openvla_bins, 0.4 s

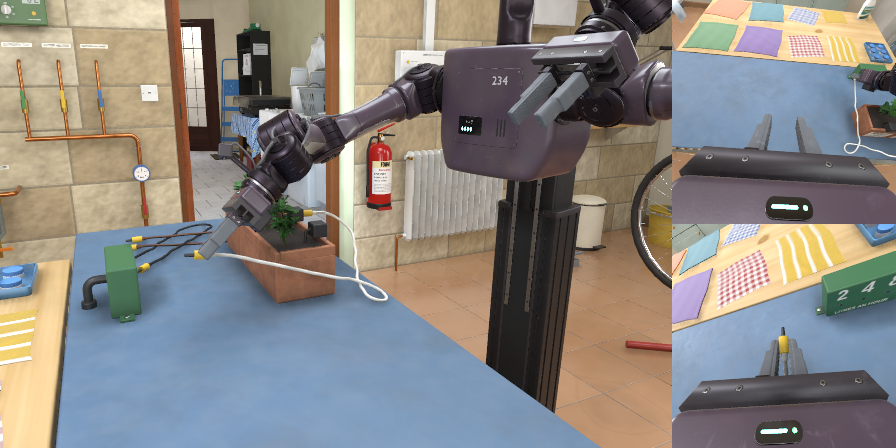R -211 43 862, -62 75 -23, -35 0 94, 13. L 239 -134 642, -70 71 -12, -40 -24 88, 34. Base. Camera 1222, 0 -96 -27

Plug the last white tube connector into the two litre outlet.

74 128 174 165 123 128 0 128 128 128 128 128 128 79 128 128 128
